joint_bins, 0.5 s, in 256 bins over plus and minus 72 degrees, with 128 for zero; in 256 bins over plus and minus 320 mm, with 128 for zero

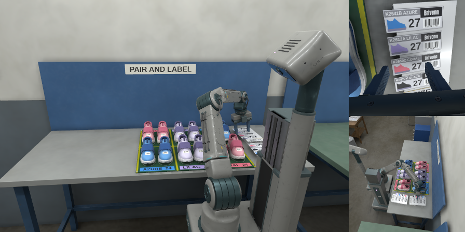R joints 85 44 -54 74 28 70 -48, -232 -540 46, -20 -2 -98, -98 -6 20, 64. Torso joints 297. Base. Camera 304 646 585, -9 -94 -34, -100 9 1

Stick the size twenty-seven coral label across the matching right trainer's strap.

132 129 129 124 128 129 127 149 128 128 128 128
